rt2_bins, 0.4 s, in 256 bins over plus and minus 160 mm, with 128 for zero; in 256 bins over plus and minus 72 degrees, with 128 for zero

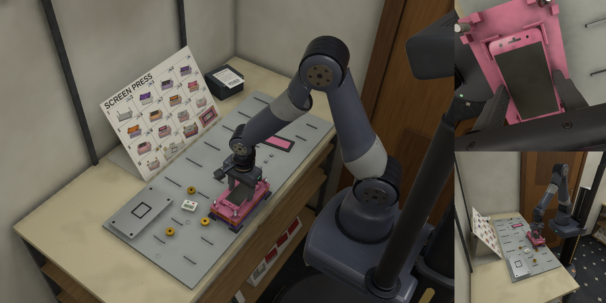R 414 105 76, 3 0 -100, 100 0 3, 58. Base. Camera -94 852 1153, 42 -57 -71, -80 -60 -1

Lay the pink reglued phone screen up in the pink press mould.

0 128 128 126 128 128 128 85 128 128 128
